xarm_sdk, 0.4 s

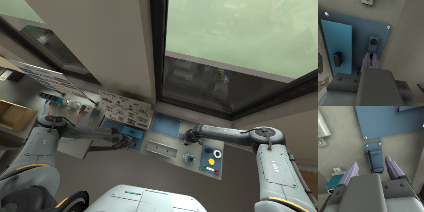R 312 -202 39, 0 0 -100, 99 -15 0, 82. L 212 252 30, 0 -1 -100, -99 15 0, 9. Base. Head 8 69. Camera 215 8 966, 36 5 -93, 14 -99 0
right.set_servo_cartesian([311.9, -202.0, 38.9, -179.8, 0.0, 81.3])
right.set_gripper_position(738)
left.set_servo_cartesian([212.0, 252.3, 30.3, -179.9, -0.4, -98.8])
left.set_gripper_position(78)
base.move(0.0, 0.0, 0.0)
head.move(8.1, 68.8)

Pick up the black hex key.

right.set_servo_cartesian([311.0, -202.4, 16.9, -179.8, 0.0, 81.3])
right.set_gripper_position(376)
left.set_servo_cartesian([211.5, 244.6, 92.4, -179.9, -0.3, -98.8])
left.set_gripper_position(4)
base.move(-0.1, 0.2, 0.0)
